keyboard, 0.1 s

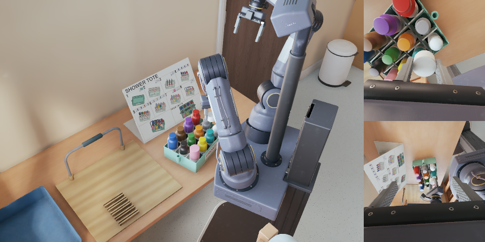R 302 942 1546, -24 92 -30, 77 0 -64, 110. L 135 1215 1275, 0 100 -1, 98 0 18, 43. Base. Camera 1412, 0 70 72, 100 0 0

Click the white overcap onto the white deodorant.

L> d7 f6 w5 x11
